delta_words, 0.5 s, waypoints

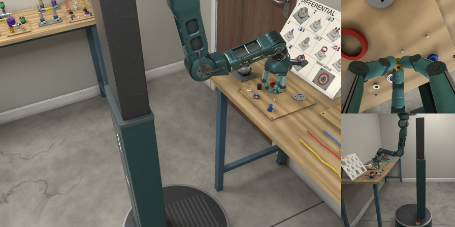R 360 778 1090, 0 100 0, -65 0 -76, 7, tips 0 -12 152, 11 6 152, -10 6 152. Base. Camera 830, -4 63 78, 100 6 0

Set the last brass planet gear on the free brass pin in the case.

R left 50 up 34 away 156 ccw 9 close 7t500504498i494497497m505497497 B500500500
